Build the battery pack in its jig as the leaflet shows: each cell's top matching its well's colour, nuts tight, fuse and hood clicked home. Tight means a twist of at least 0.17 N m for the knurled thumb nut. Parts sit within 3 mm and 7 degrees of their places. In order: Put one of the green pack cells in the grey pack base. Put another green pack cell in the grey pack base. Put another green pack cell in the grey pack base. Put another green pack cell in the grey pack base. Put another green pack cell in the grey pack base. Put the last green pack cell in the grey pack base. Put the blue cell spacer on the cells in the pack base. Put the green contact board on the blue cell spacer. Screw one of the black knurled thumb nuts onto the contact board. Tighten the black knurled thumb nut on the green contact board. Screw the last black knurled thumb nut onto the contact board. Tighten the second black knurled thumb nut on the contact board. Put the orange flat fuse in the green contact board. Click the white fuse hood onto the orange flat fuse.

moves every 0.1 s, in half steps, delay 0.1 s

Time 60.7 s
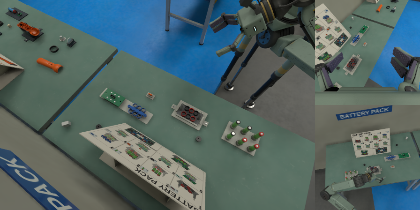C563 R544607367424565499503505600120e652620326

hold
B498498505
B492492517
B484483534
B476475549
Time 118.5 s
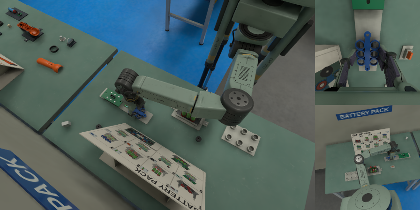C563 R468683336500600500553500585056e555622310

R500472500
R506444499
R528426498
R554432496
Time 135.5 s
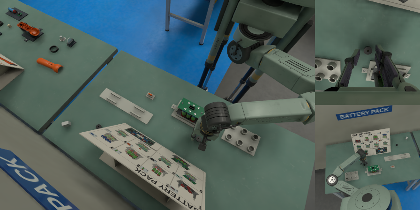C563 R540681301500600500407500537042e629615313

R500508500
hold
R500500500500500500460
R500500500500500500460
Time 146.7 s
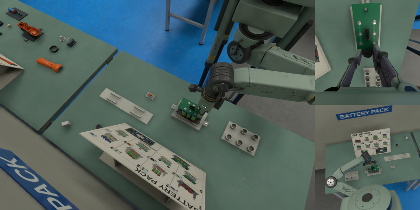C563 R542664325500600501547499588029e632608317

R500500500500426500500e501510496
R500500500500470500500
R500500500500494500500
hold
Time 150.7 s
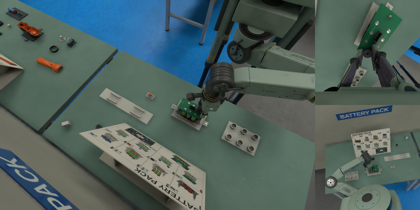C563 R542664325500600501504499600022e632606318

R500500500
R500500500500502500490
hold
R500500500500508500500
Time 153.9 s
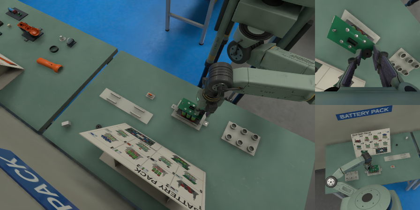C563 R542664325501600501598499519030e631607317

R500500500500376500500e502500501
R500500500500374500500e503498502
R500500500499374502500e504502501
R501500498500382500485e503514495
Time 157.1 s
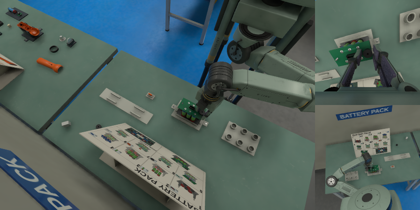C563 R542664325501600499576499435030e630616313

R501498498502374501500e507464517
R500500500502374501500e505476513
R500502500502376501500e502496504
R500500500500374500500e501506498
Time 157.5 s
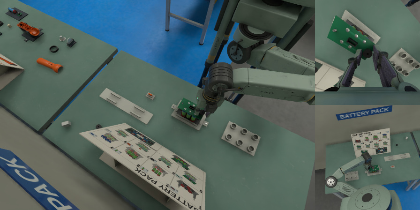C563 R542664325501600501598499519030e631608317

R500498500500376500500e504500501
R501500498500376500500e503498502
R501500498500374500500e504502501
R500500500500382500485e503504499
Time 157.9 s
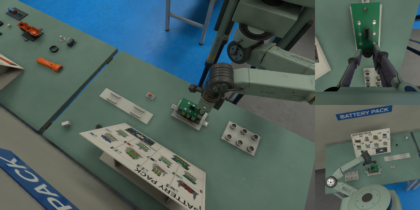C563 R542664325500600501547499588030e632607317

R502500501500426500500
R502500501500470500500
R500500500
hold
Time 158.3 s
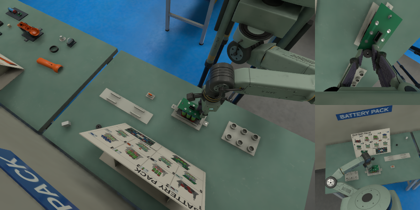C563 R542664325500600501504499600023e632607317

hold
hold
R500500500500500500490
R500500500500508500500
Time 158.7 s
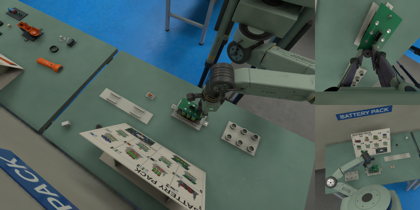C563 R542664325500600501504499600022e632607317

R500500500500550500500
R500500500500596500500
R498500499500620500500
R497500501500624500500e489540480
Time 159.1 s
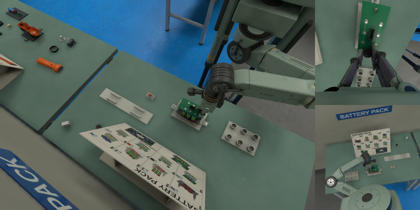C563 R542664325500600501548499588022e631612315

R499500502500622500500e492522490
R499500502500626500500e498500499
R500500500500626500500e497504498
R500500500500626500500e500498500
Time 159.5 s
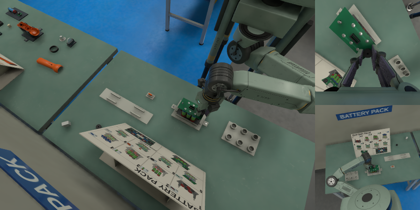C563 R542664325501600501598499519022e630618312

R500500500500628500500e500498500
R500500500500624500500e500500500
R500500500500624500500e502496501
R502500501499626502500e501510498
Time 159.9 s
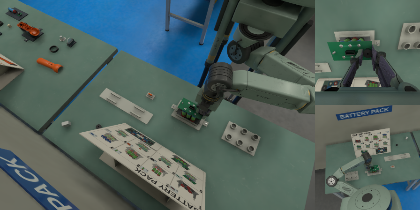C563 R541664325501600500576500435022e629618312

R502500501499624502500
R500500500500616500500e487546484
R500500500500574500500
R500500500500530500500
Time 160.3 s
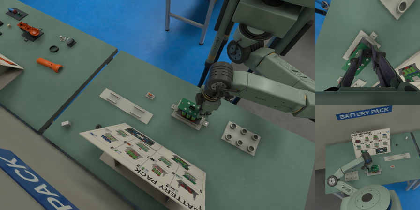C563 R541664325500600500503500400022e628623310

hold
hold
R501500498500450500510
R501500498500402500507
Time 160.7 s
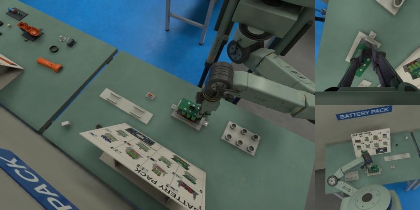C563 R542664325500600500499500400022e628625310

R500500500500376500500
R500500500500374500500e512436525
R500498500500376500500
R501498498500372500500
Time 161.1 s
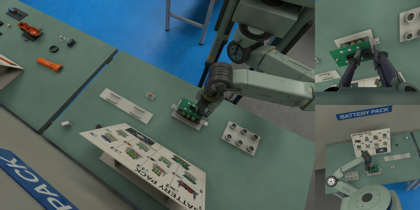C563 R542664325501600500576499435029e630615313

R500500500502374501500e505474513
R500500500502374501500e501506498
R498500499499376502500e503504499
R501500498500374500500e503500502
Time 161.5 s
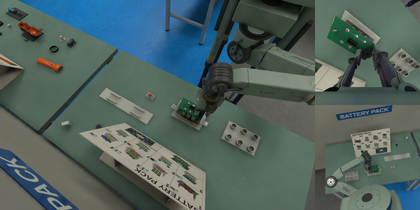C563 R542664325501600501598499518029e631608317

R503500499500376500500e503506499
R501500498500374500500e504500501
R500500500500372500500e502500501
R500500500500382500486e502500501
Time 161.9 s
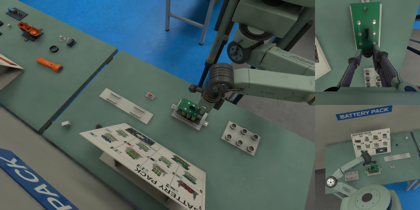C563 R542664325500600501547499588029e632608317

R500500500500426500500
R500500500500468500500e500500500
hold
hold
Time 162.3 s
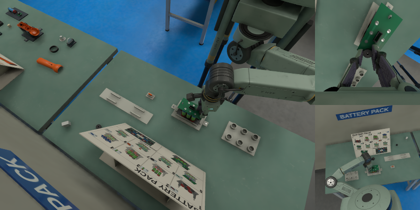C563 R542664325500600501504499600023e632608317

hold
R500500500500502500490
hold
R500500500500508500500
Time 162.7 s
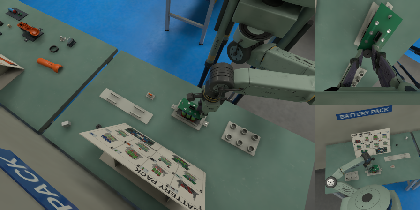C563 R542664325500600501505499600022e632608317

R500500500500550500500
R500500500500596500500
R500500500500620500500
R498500499500622500500e490536483
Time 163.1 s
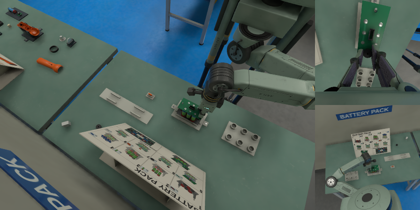C563 R542664325500600501547499588022e631613315

R500500500500626500500e494520491
R500500500500624500500e498500499
R500500500500626500500e497504498
R500500500500624500500e502496501
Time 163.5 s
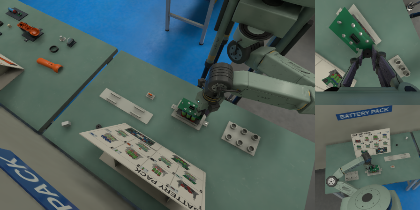C563 R542664325501600501598499519022e630618312

R500500500500624500500e502496501
R500500500500624500500e500500500
R500500500498628499500e500498500
R502500501500626500500e501506498
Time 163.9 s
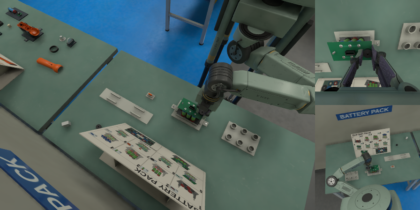C563 R541664325501600500577500436022e629618312

R502500501500626500500
R502500501500612500510
R500500500500528500507
R500500500500436500500e509468511
